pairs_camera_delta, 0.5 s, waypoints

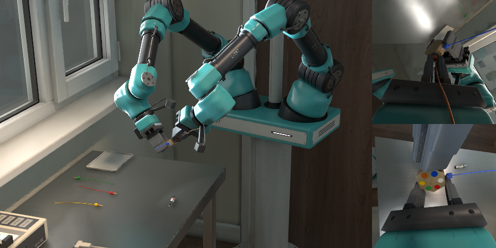R -72 70 1926, 54 84 -8, -18 2 -98, 44. L -24 31 1905, -61 48 63, -79 -44 -43, 8. Camera 1611, -2 -94 -34

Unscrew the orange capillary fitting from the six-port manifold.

R: position x=+0 y=+0 z=+0 rotation rx=-0.1 ry=+0.0 rz=-0.1 grip=-10 | L: position x=-10 y=+1 z=-8 rotation rx=+36.0 ry=-27.9 rz=-37.2 grip=-8
